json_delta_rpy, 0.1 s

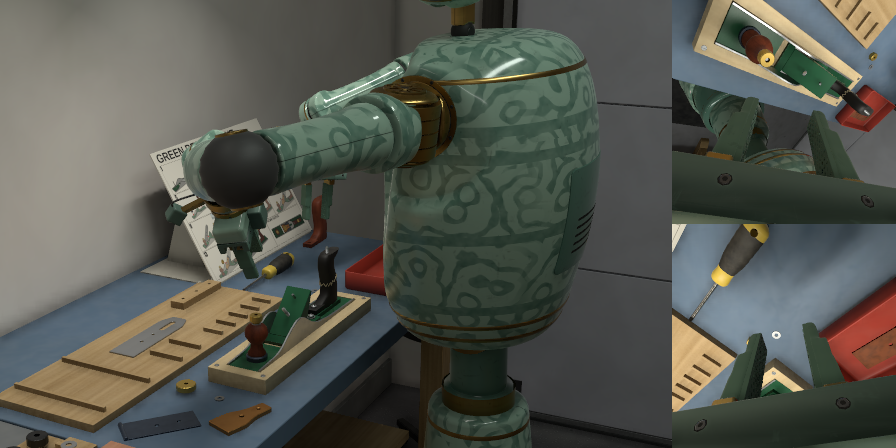R 476 -257 1020, 0 13 -99, -55 -83 -11, 34. L 339 222 1093, 1 -50 -87, 34 -81 47, 46. Base. Camera -441 1504 1616, 42 -86 -30, -90 -44 0

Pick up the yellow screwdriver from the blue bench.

{"right": {"position": {"x": 14.6, "y": 10.1, "z": -8.9}, "rotation": {"roll": -1.2, "pitch": 0.8, "yaw": -10.4}}}
